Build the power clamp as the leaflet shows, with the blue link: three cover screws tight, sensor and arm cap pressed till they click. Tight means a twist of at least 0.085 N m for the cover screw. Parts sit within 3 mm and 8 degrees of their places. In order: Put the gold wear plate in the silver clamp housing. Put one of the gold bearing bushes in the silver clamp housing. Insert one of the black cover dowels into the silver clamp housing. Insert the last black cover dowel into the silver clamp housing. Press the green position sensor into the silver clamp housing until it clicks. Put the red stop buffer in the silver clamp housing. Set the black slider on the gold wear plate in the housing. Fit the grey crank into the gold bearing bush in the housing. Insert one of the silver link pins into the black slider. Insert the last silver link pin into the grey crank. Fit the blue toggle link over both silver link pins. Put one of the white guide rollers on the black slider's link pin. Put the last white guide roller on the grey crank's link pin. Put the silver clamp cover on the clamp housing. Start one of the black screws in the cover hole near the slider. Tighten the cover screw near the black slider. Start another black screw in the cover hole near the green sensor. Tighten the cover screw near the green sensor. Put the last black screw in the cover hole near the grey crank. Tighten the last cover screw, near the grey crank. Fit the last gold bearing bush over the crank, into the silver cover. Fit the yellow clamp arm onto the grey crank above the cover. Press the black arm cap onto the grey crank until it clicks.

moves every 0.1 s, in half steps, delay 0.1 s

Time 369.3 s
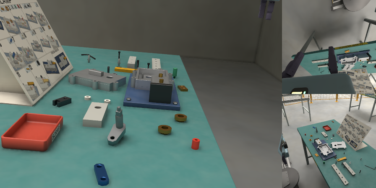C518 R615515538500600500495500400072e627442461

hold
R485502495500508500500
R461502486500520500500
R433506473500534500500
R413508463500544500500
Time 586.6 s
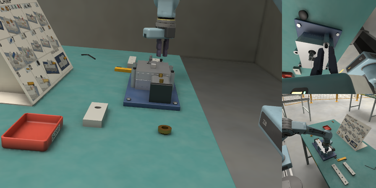C518 R527554533502600498589499546014e598466531

hold
R500500500500498500500
hold
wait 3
R500504500
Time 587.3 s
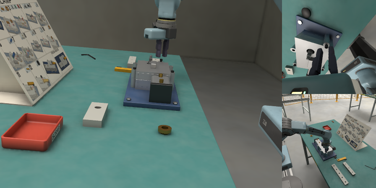C518 R526554533501600500585499553017e598466530

R500510500
R499512498
R496512498
R499508498
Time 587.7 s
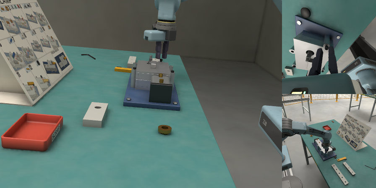C518 R526556532501600500585499553017e597466531

hold
hold
R500500500500500500483
hold
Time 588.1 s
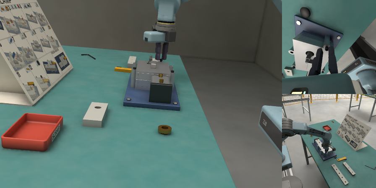C518 R526556532501600500585499553017e597467531

hold
hold
R501500502
hold
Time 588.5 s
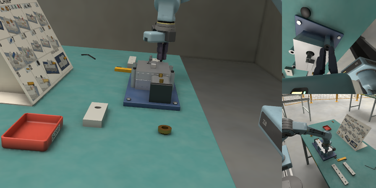C518 R526556532500600500585499553008e597467531

hold
hold
R500500500500536500500
R499500498500572500500
R501500497503594501500
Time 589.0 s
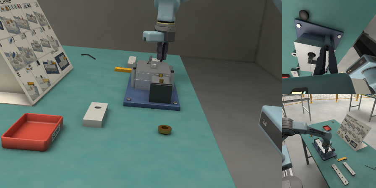C518 R526556532500600500593500537008e596466530

R501500497503604501500e492486475
R499500498500608500500
R499500498500604500500
R499500498502608499500
